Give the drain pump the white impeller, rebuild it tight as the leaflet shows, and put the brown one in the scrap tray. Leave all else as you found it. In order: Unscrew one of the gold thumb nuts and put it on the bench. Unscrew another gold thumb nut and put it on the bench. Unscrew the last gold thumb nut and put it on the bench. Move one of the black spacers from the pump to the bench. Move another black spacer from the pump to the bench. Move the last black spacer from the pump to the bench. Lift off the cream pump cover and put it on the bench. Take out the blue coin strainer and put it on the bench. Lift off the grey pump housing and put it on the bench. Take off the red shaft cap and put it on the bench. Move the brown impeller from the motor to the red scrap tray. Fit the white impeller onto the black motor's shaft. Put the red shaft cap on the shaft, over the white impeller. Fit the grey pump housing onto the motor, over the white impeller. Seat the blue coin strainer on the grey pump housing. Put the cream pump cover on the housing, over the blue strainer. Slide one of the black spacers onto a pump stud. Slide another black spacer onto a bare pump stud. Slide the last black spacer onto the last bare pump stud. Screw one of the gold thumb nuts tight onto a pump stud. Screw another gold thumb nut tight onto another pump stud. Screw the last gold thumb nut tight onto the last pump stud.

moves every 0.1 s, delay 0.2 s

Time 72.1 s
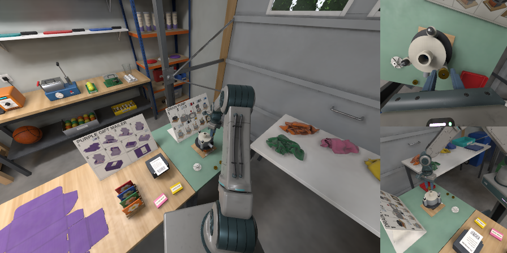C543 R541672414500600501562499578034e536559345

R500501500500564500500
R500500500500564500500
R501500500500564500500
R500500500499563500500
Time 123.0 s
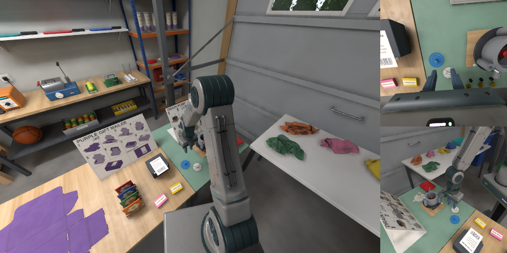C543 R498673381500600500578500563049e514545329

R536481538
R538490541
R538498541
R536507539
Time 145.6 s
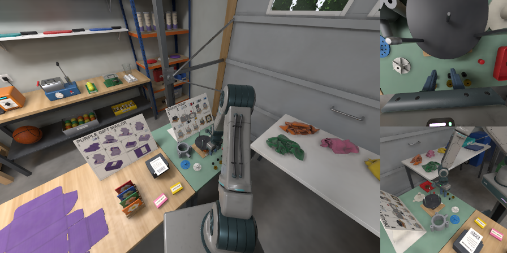C543 R538694386501600500578499563034e537559345

R454504465
R459505469
R470507477
R482506487
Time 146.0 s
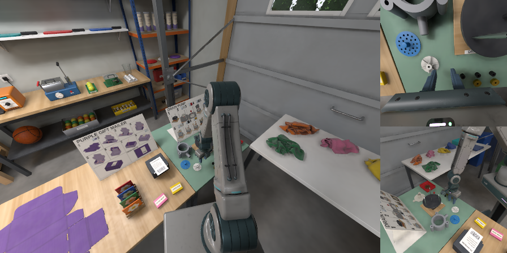C543 R519695372501600500578499563034e523555342

R493504495
R498501499
hold
hold
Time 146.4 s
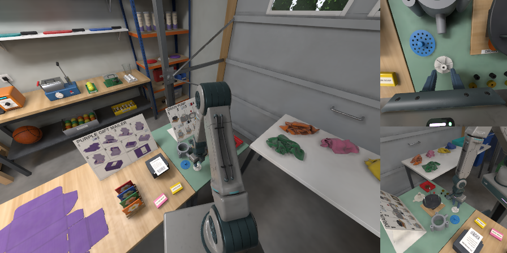C543 R512697368501600500578499563034e516555341

R500504501
R499508502
R498514502
R498517502
R499516501
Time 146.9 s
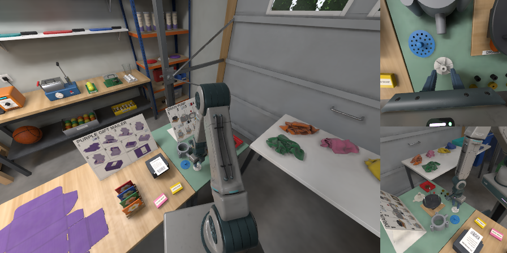C543 R512699368501600500577499563034e516557342

R500512501
R501506500
hold
hold
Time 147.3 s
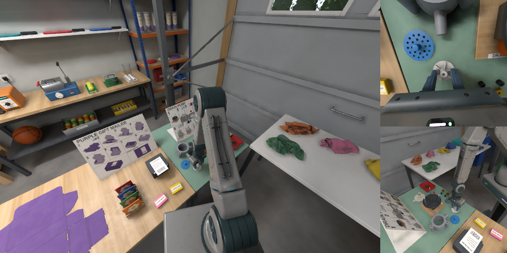C543 R512705369501600500577499563034e515562346

hold
R500500500500500500466
hold
hold
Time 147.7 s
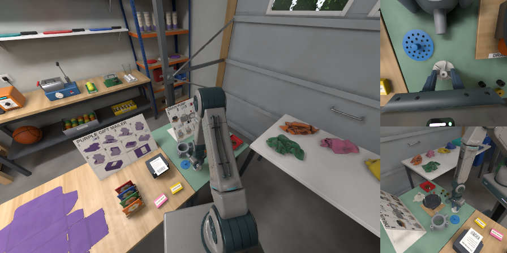C543 R512705368501600500577499563028e515562347

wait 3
R500496500
R500490501
R501475503
R502462506
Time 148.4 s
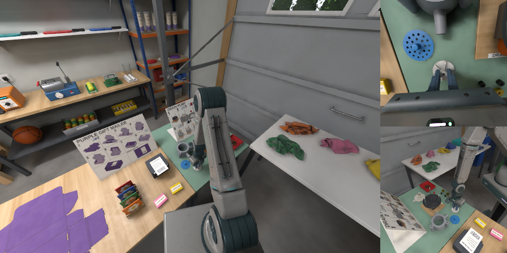C543 R512704368501600500577499563016e515562346

R504452512
R505451517
R507451523
R509453526
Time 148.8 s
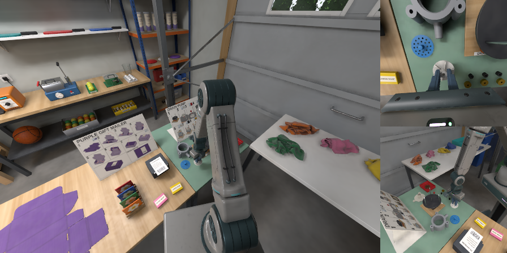C543 R513689372501600500577499563016e518552338

R511455530
R512458532
R512462536
R513466540
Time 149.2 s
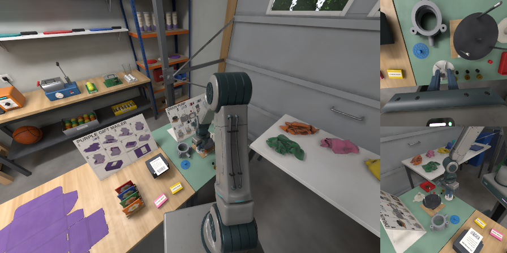C543 R517670383501600500577499563016e523544329

R515476544
R516488546
R514509541
R511528533
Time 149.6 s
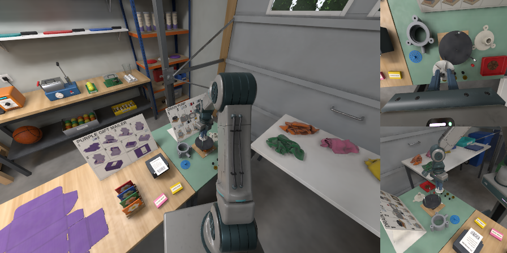C543 R522657399501600500578500563016e526544330

R507542522e499530531
R504546513
R502538505
R501525501
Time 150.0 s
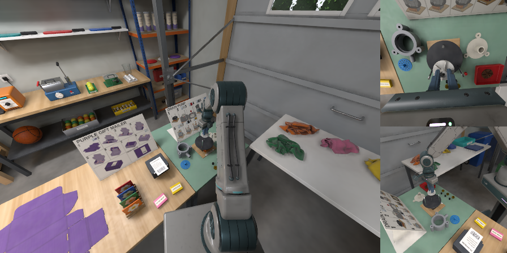C543 R526669411501600499578500563016e528555341

R500511500
hold
hold
R500500499
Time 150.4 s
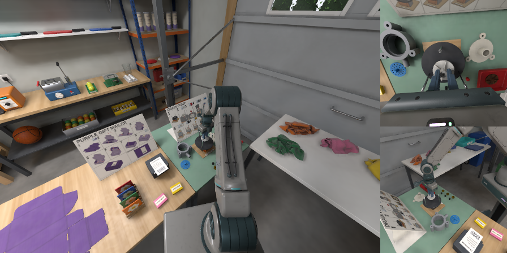C543 R527678412501600500578499563016e528561347

hold
R500501500
R500503500
R500505500
R500506500
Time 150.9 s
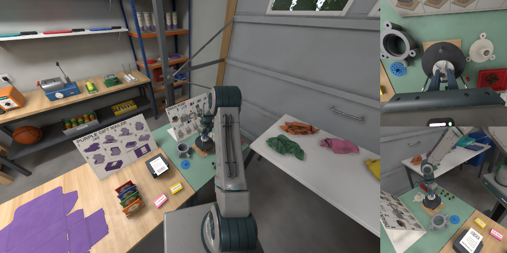C543 R527678412501600500577499563016e528561347

R500506500
R500506500
R500506499
R500506500
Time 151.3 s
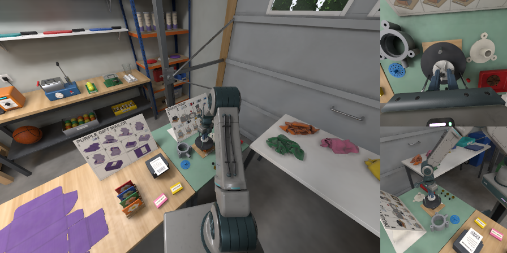C543 R527681412501600500577499563016e527562348

R500506500
R500506500
R500506500
R500506500
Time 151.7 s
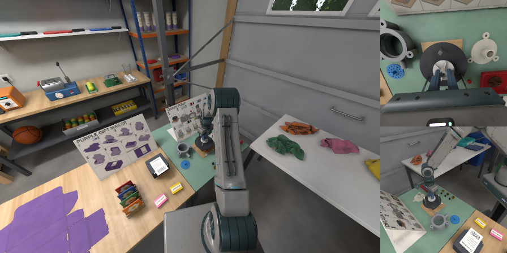C543 R527683412501600500577499563016e527564349

R500506500
R500506500
R500506499
R500506500
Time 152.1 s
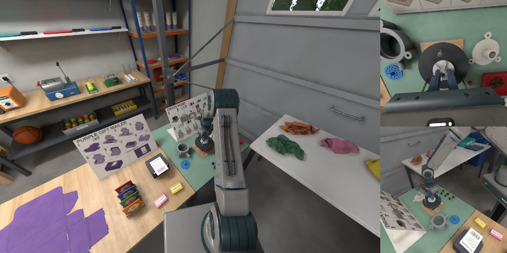C543 R527686412501600500577499563016e527565350

R500506500
R500505500
hold
hold
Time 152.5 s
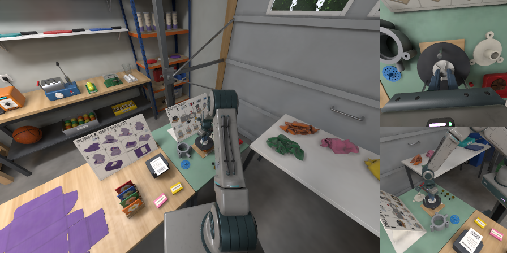C543 R527688412501600500577499563016e527567351

R500500500
hold
hold
R500500500
R500500500500500500518
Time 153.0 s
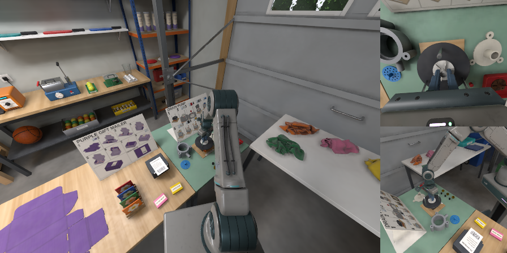C543 R527688412501600500577499563016e527566351

hold
hold
hold
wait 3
R500497500
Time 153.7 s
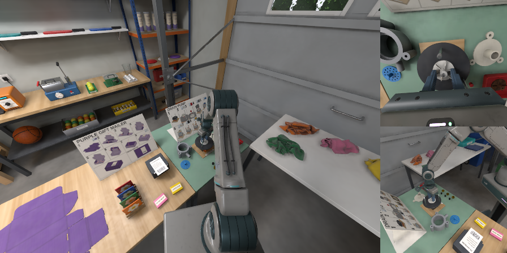C543 R527688412501600500577499563034e527566351

R500491500
R501477500
R502462500
R505449499
R508445499
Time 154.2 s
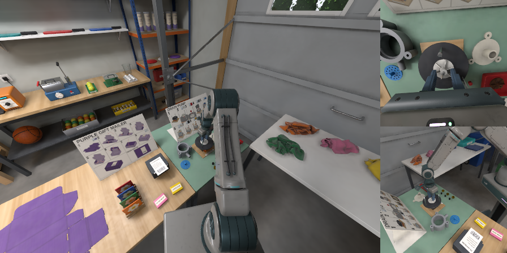C543 R527684412501600500577499563034e528564349

R517453498
R527467497
R536491496
R541514496
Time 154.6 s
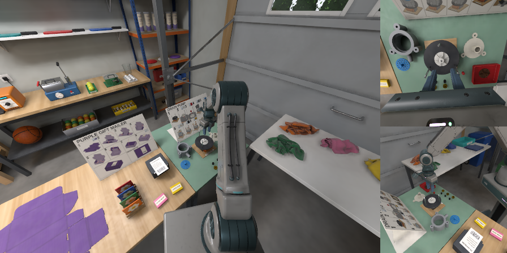C543 R530663412501600500577499563034e530554341

R540534495
R538543495
R534547495
R531549496
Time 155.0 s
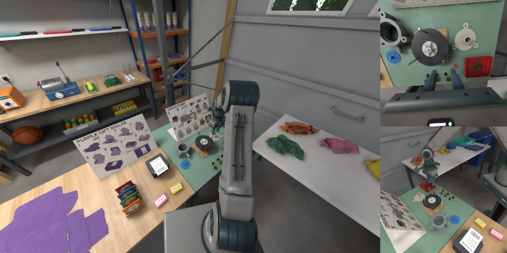C543 R545666410501600500578500563034e537554341

R528550497
R525549497
R519540498
R512528498
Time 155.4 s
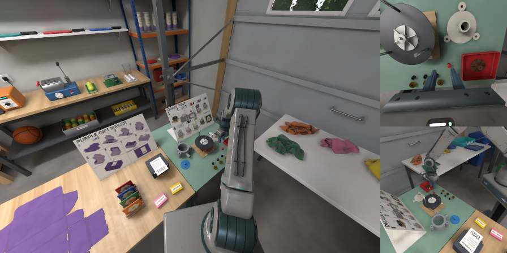C543 R558686408501600500577500563034e546565348

R506515499
hold
hold
hold
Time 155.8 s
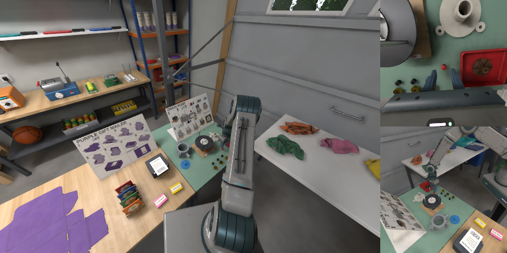C543 R564699407501600500577500563034e550573353

R500504500
R500510500
R500516500
R499518501
